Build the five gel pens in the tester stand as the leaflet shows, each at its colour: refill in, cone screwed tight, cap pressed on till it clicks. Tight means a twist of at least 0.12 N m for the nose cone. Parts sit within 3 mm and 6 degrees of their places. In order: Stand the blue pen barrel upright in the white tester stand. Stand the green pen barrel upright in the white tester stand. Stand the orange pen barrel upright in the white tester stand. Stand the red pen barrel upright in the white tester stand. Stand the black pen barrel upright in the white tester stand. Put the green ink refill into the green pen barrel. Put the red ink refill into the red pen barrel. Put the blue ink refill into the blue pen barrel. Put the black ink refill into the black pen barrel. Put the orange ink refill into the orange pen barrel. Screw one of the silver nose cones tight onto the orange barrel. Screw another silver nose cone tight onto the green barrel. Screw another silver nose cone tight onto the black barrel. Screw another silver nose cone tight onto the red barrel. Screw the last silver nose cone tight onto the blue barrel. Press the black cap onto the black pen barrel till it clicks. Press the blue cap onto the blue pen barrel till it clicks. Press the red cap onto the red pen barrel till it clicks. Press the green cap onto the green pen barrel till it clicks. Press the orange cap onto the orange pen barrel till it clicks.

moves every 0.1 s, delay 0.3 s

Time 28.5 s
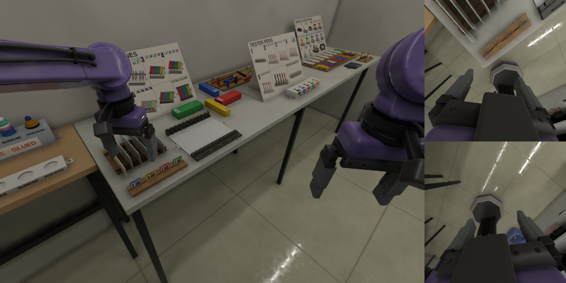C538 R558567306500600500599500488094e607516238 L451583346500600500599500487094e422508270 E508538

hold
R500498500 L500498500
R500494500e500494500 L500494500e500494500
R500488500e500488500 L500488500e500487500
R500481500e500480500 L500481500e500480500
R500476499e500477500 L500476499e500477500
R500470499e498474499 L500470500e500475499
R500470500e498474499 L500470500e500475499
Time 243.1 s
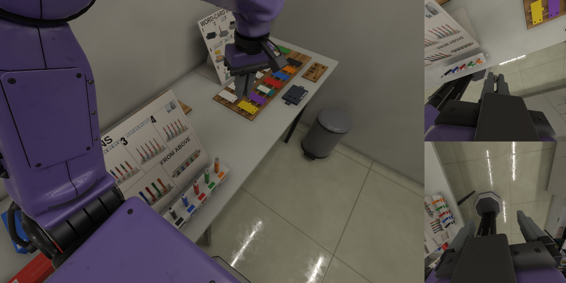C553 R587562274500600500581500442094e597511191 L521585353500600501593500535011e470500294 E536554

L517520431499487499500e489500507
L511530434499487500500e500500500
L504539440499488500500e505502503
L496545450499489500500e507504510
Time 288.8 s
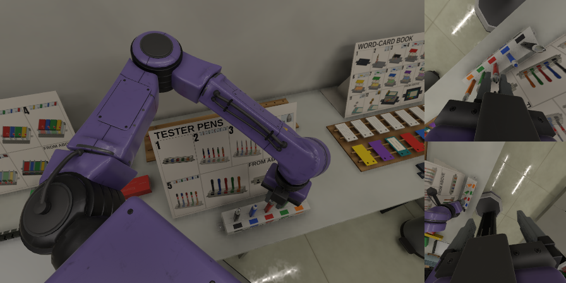C553 R587562274500600500581500442094e597511191 L543633302499600497411500546021e474554343 E536554

L499500499502433501500
L500499500501433501500e508476487
L500500500501434501500
L500500500500434500500e507476485
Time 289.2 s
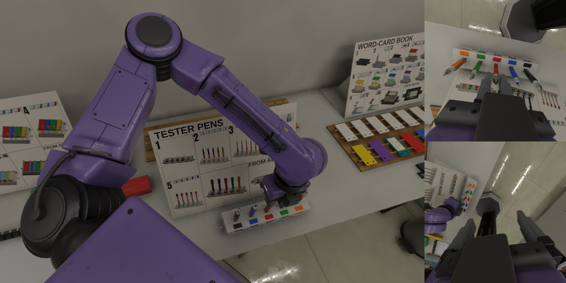C553 R587562274500600500581500442094e597511191 L543633302501600499407500463021e475545340 E536554

L500500500500433500500
L500499500500433500500e508476482
L500499500500433500500
L500500500500433500500
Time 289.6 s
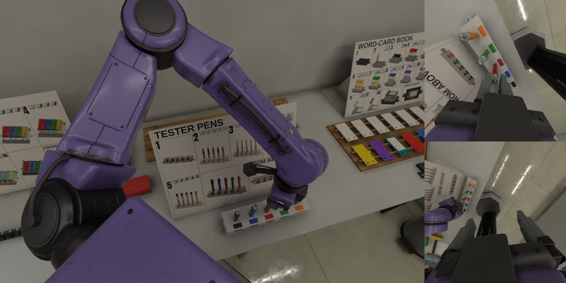C553 R587562274500600500581500442094e597511191 L542633302500600500466500406021e478536335 E536554

L500500500499433500500e510476475
L500500500499434500500
L500499500500434500500e510479473
L500499501500433500500
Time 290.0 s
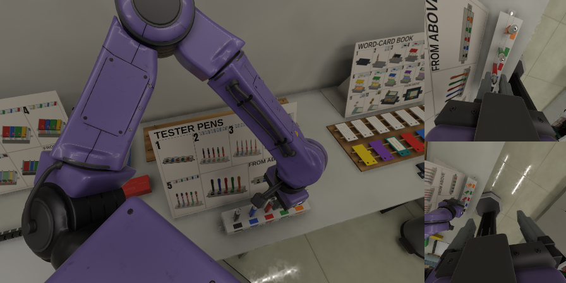C553 R587562274500600500581500442094e597511191 L543633302500600500549500413021e482526327 E536554

L500500500500433500500
L500500500500433500500e511484467
L500500500500434500500
L500499500500434500500
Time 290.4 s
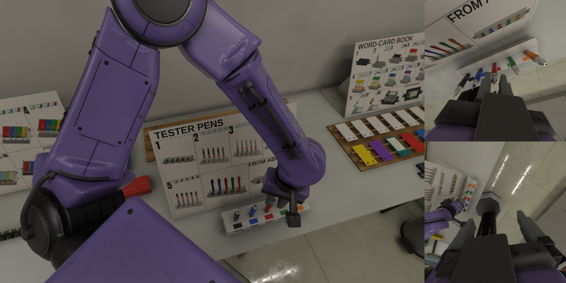C553 R587562274500600500581500442094e597511191 L543633302500600500598500479021e486518316 E536554

L499500501500434500500
L500500500500437500500e510493470
L500500500500457500500
hold
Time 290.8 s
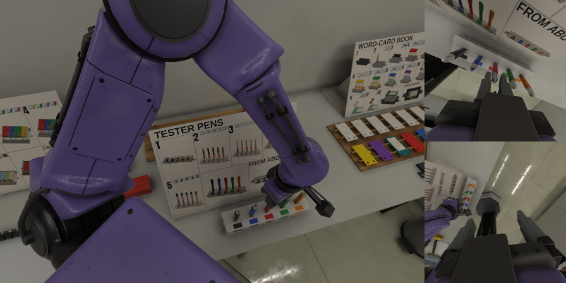C553 R587562274500600500581500442094e597511191 L543633302500600500580500560021e490512304 E536554

L500500500500495500500
hold
hold
L500500500500524500479
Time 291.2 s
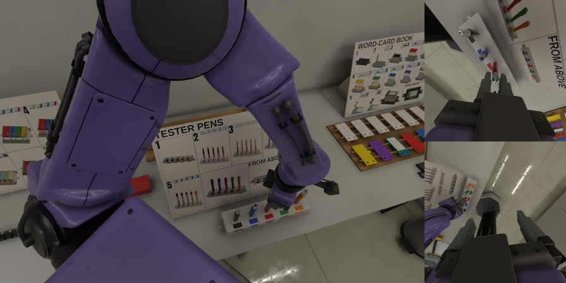C553 R587562274500600500581500442094e597511191 L543633302500600500543500590021e493511296 E536554

L499500500500547500500
L499500500500562500500e489507532
L499500500500565500500
L500500500500566500500
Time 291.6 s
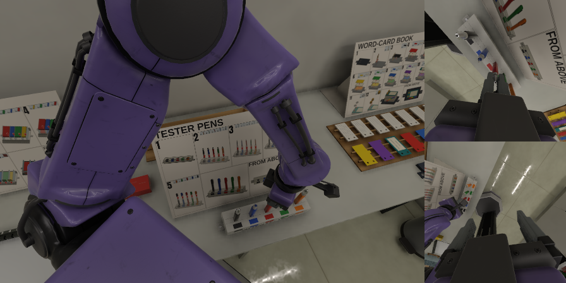C553 R587562274500600500581500442094e597511191 L543633302500600500556500583011e493511297 E536554

L500500500500566500500e488515535
L500500500500566500500
L500500500500565500500e488519534
L500500501500565500500
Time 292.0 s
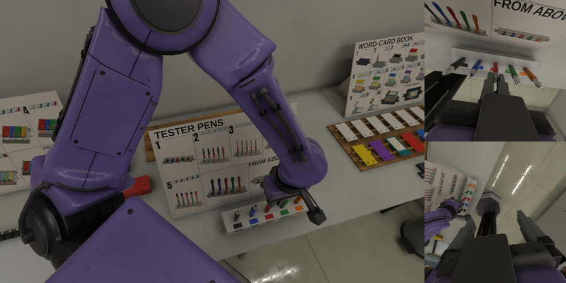C553 R587562274500600500581500442094e597511190 L542633301500600500599500514011e489514308 E536554

L500500501500565499500e488523531
L500500500500566499500
L500500500501566499500e489525526
L501500500501565500500
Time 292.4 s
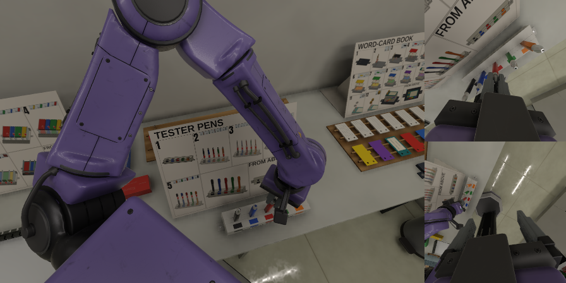C553 R587562274500600500581500442094e597511191 L542633302500600500577500436011e484521320 E536554

L501501500500565500500e491527522
L501501500500565500500
L500501500500566500500e490527519
L500500500500566500500
